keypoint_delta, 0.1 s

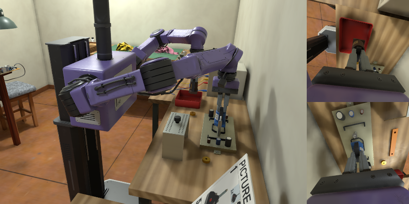R 279 395 837, 0 100 0, -96 0 27, 13. L 214 370 1128, 0 100 0, 97 0 -26, 13. Base. Camera 1329, 1 41 91, 100 -1 0

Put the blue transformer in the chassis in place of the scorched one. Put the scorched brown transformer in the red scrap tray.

R500502499486499503512499496 L499509500488500504513500497 B500500500
